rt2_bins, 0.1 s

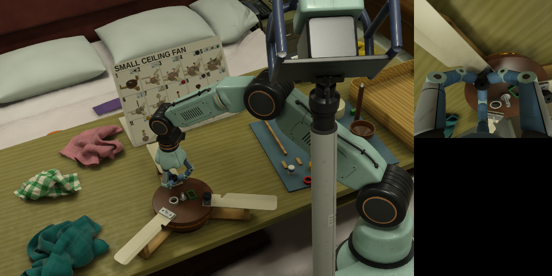R 465 380 78, 2 -1 -100, -97 -25 -1, 20, tips 0 -20 132, 15 8 132, -15 8 131. Base. Camera -707 728 1290, 70 -28 -65, -42 -91 -6

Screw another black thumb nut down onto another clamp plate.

0 128 129 128 128 129 86 246 128 128 128 128 128 128 128 128 128 128 128 128
